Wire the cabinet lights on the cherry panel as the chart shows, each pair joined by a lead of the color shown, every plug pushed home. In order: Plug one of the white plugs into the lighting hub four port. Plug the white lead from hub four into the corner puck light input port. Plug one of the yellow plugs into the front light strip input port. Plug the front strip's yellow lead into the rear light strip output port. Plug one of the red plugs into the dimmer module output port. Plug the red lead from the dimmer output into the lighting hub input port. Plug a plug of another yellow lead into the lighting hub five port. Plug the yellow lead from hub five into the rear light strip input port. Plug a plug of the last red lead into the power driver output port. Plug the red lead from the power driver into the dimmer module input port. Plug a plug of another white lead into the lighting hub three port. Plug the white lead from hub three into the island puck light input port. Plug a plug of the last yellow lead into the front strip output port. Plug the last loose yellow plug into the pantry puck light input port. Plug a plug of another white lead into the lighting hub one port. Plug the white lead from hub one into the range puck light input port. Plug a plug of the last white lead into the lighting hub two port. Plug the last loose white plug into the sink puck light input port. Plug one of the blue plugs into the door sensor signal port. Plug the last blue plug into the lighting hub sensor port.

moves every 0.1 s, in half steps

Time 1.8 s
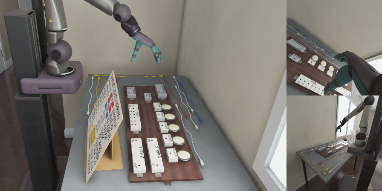C528 R505602531500600500599500510096t515488623i521606624m504606625r487607622l472604602e400515545

R498500498
Rm500498500
Ri498500500m500481499r500489501l500498501
Ri496500500m500456485r500458494l502476507
Ri495500500m502445462r502437467l506446496
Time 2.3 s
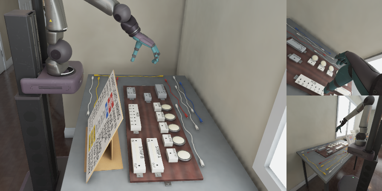C528 R505602531500600500599500510086t515488623i518605624m504573618r487578620l473590608e400515545

Rm502458456r503449447l507439468
R500498500i498500500m502482469r502476456l505461455
Rl501489465
Rm500499494r500500496l500501483
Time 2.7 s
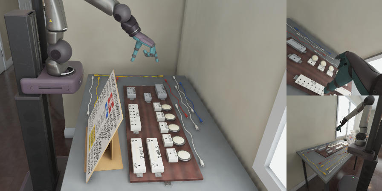C528 R505602531500600500599500510072t515488623i516605624m506544579r490539570l478539564e400515545

Rt500501500i500499500m500500495r500501495
R516482506498502502500t500511501i500489501r500501496l501500497
R546458517498508504500t500514501i500488501
R579458540498506506500t500514499i499485495
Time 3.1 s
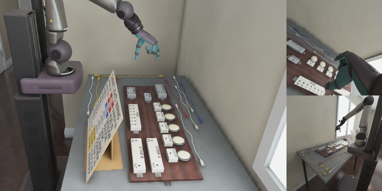C528 R509599532499600499600502508054t515499624i516594625m506544574r490540566l479539560e401515545

R602486566504500506500t500511493i500486488
R608524589506494506500t500513485i500486483
R606554603510490502500t500511485i501490488
R597570610510490498500t501511489i501490494
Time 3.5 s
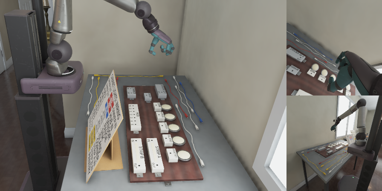C528 R526602546495600502599505511030t516515610i516576608m506544574r490540566l479539560e417517545

R589578616512494494500t501510495i501490499
R583584618514496492500i501495500
R577588620516498492500t501503499i501496500
R571594618518500492500
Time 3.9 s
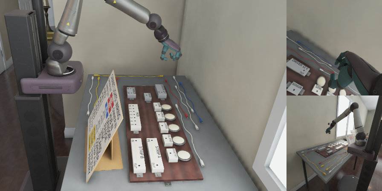C528 R540616566498600510599501514018t517523606i517568608m506544574r490540566l479539560e434522548

R567598618520502494500
R561602615524502497500t500503500
R557606613526504497500t499500500i500498499
R553610611528504497500t500504499i501495498m500500498r500500498l500500498
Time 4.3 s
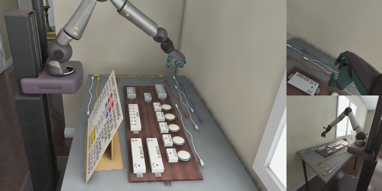C528 R551633585499598522599498513016t517524606i518566607m506544574r490540566l479539560e451531552

R549612609528506497500t500501500i500499500m501500500r500500499l500500499
R545614609528506499500t500505499i500497499m500500498r500500498l500500498
R543616611528506497500t500500501i499503501m500500501r500500501l500500501
R535616611530506497500
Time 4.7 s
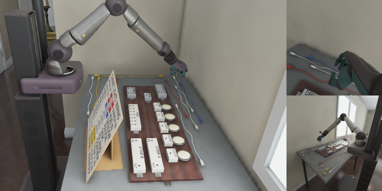C528 R559651605500593536599496510012t517527606i518565607m506544573r490540565l478539559e467546553

R523618611530506499500
R504610600528502505500
R482598584524498511500
R477570557518496510500
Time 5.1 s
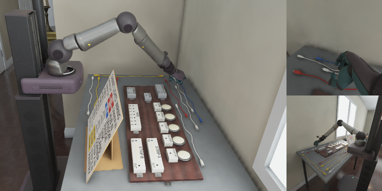C528 R559669621497587549600498509014t517526607i517567608m506544574r490540566l478539560e480565551

R481540530512498506500
hold
hold
hold
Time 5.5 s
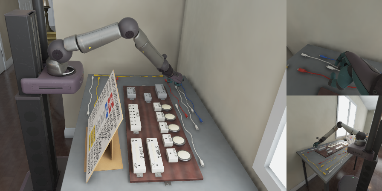C528 R558672624495585553600500509014t517526607i517567608m506544574r490540566l478539560e482571549

hold
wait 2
R496498496
hold
hold
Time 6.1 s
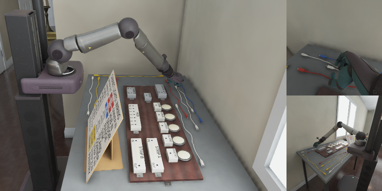C528 R557672624495585553600500509014t517526607i517567608m506544574r490540566l478539560e482571548

hold
R502502502
R520528516500498500500
R537556531500498502500
R535562531
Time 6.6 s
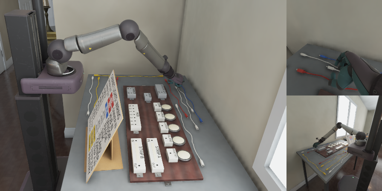C528 R560676626495585553599500510014t517526607i517567608m506544574r490540566l478539560e484575551

R522550521
R508534506
R502528498
R500518498
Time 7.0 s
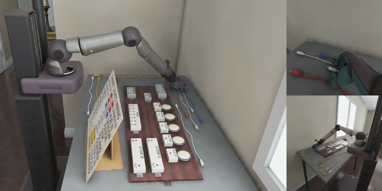C528 R563683629494585553599501510014t517526607i517567608m506544574r490540566l478539560e486583555

hold
hold
Ri499501501
Rl501500500
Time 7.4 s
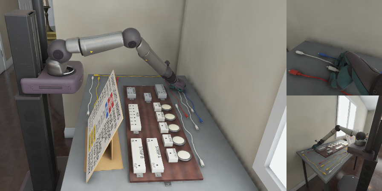C528 R563684629494585553599500510014t517526607i518567607m506544574r490540566l478539560e486584555

hold
Ri499502502
hold
R496502498t501501499
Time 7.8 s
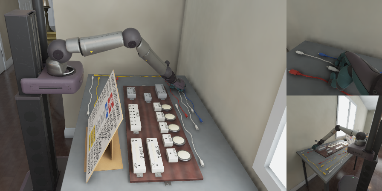C528 R563684629494585553599500510014t517526607i517567607m506544574r490540566l479539559e486584555

R496498498
Rt500505499i500496501
Rt500505501
R496502500i501495500
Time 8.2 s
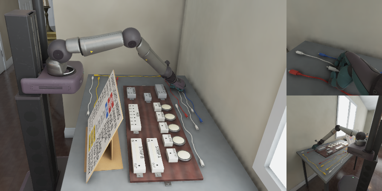C528 R563684628494585553599500510010t517530606i517565608m506544574r490540566l479539559e486584555

R496502500t500502500i500495500
Rt500501500i501495500
Ri500495501
Rt500497500i500495500
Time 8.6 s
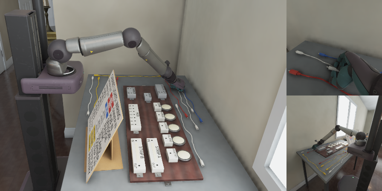C528 R563684629494585553599500510005t517532607i518559608m506544574r490540566l479539559e486584555

Ri500495500
Rt500497500i501495500
Ri500495500
Ri500496500
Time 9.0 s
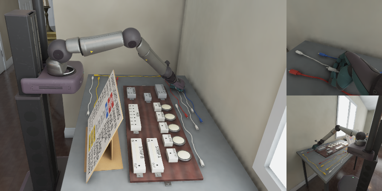C528 R563684629494585553599500510005t517529607i519554608m506544574r490540566l479539559e486584555

Ri500496500
Rt500503499i500499499
Rt501506498i501497498m500500498r500501498l500500498
Rt501508497i501495497m500500497r500500497
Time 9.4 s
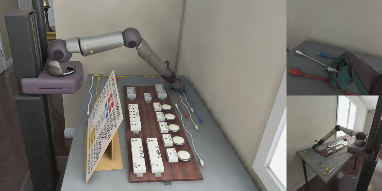C528 R563684629494585553599501510003t518531606i519553607m506544574r490540566l479539559e486584555

Rm500500497l501500497
Rt500506497i501493497m500500497r500500497
Rm500500497r500500497l501501497
Rt500506497i502492496m500500497r500500497
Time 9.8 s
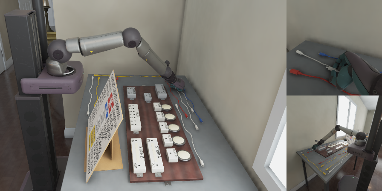C528 R563684629494585553599501510001t519533607i519554608m506544569r490540562l479539556e486584555

Ri502491496m500500497r500500497l500500498
R500486498t500507496m500500497r500500497l500500498
R498464500500498500500i500490495m500500497l500500498
R498460500500496500500m500500497r500501498l500501498
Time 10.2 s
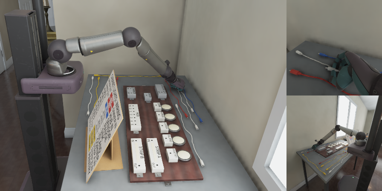C528 R563683629494585552599501511001t518533607i521554609m506544566r490540559l479540553e485582555

R498474498500494500500r500501498
R500500498m500501498l500501499
R500520498t500507496i502490494r500501499
R498524498t500506497i501493495m500501501r500501501
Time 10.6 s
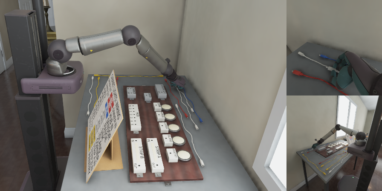C528 R563681629492585552599501513001t518533607i519554609m506545563r490541557l478541552e485582555

R498516498t500501499i500501497m500499505r500499502l501499503
Rt499498499i499508498m500499509r500499506l501497505
Rt500496500i499510499m500499506l500498506
Ri499509500l500499505
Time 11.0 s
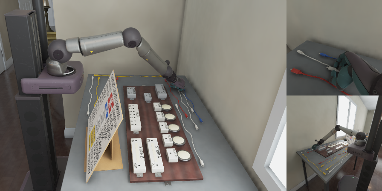C528 R563683629492585552599501513006t517532606i518561607m506543571r491540562l479539556e486584555

Rt500498500i499504500m500500502r500500502
Rm500500504r500500502
Ri500499500
Rr500500502
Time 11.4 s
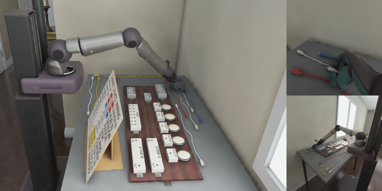C528 R563683629492585552599501513010t518530606i518565608m506543574r490540565l479539559e486584554

R498496498l500500501
hold
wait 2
R496500498500504498500
R492504500502508498500t500505500i501495500
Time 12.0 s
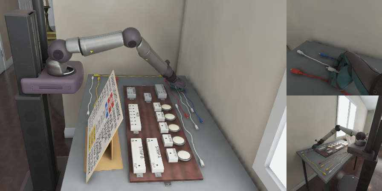C528 R563683629493585552599501513009t517530606i518564608m506543574r491540566l479539560e486583554

R492506500502508498500
R494506500i500495500
Rt500502500i500495500
Ri500495500
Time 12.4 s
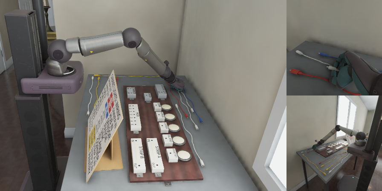C528 R562684629495585553600500509002t518534606i518559608m507543575r491540566l479539560e486584554

Rt500496500i501495500
Rt500500499i500498499m500500499l500500499
Rt501504498i501496498m500500497r500500498l500501498
Rt501508497i501495497r500500497l501500497
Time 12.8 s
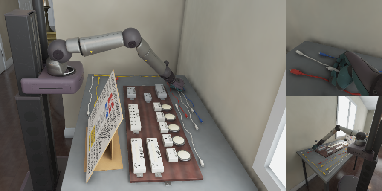C528 R562684629495585553600500509002t518533606i519556608m507543573r491540566l479539559e486584554

R498500496i501494497m500500497l501501497
R496492482500498502500t500507497i501493497m500500497r500500497
R497482460502496506500t500507497m500500497r500500497l501500498
R498470426502492512500m500500497l500500498
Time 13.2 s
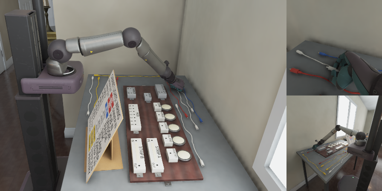C528 R562684627494585553599501510000t518534606i519556608m507543569r491540562l479540556e486583552

R496460398504488516500t500508497m500500497r499500497l500500498
R495458374506484518500m500500497l500500498
R493460360508484518500m500500497r500501497l500501498
R489464354510482518500e486488400
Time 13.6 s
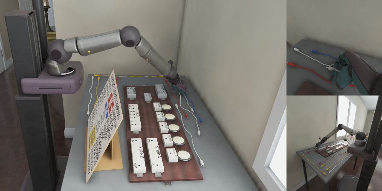C528 R561678609483582554598509517000t518535606i518556608m507544566r490540559l479540553e485578538

R490466352512482518500m500501498r500501498l500501498
R488468350512484516500
R486470348510484516500
R484472348506486514500m500501499r500501499l500501499
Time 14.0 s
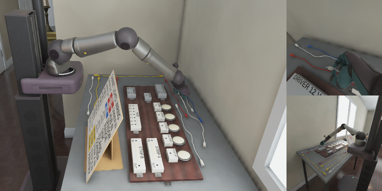C528 R559672585470577557595517527000t518535606i518556608m507545564r490541557l478541552e481577523

R482474350502488512500
R482476352496490510500
R480476351490492510500r499502499
R477476353484496510500
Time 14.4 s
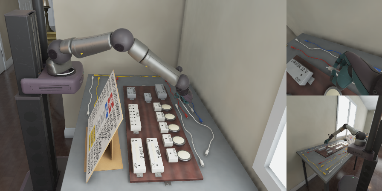C528 R556668561462575554592523532001t518535607i518556608m507545563r490542556l478542551e478576513

R473478353480498508500
R473478355476502507500
R471480353474504505500
R469480355470508505500
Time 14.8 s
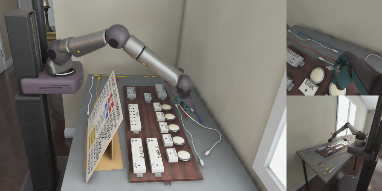C528 R552665537459580545591531528001t517535607i518556608m507545563r490543555l478542551e473571508

R467480355466510505500
R465480357462514507500
R465480359458516507500
R463480359454520509500
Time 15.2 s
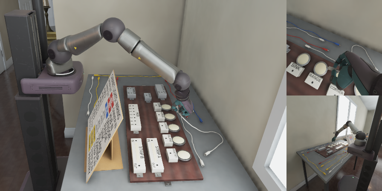C528 R547663513459586531591538515001t517535607i518556608m507545563r490543555l478542551e469563507

R459480361452522511500
R457478361450526515500
R455478361450528517500
R453478363450528519500
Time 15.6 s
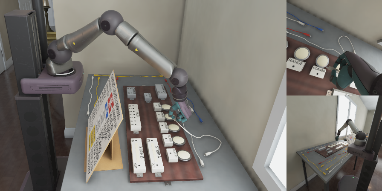C528 R540660489456589513588546491001t517535607i518556608m507545563r490543555l478542551e467558511

R451478363449528521500
R447476367451530523500
R441476369453530523500
R435476372457528523500
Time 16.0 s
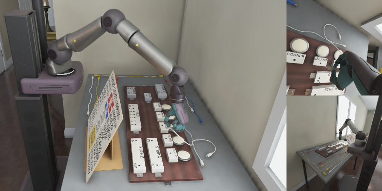C528 R532656466446584498579550464001t517535607i518556608m507545563r490543555l478542551e470558515

R425474378459526523500
R413470392461524523500
R396468412461522521500i502492495
R385468457462518519500
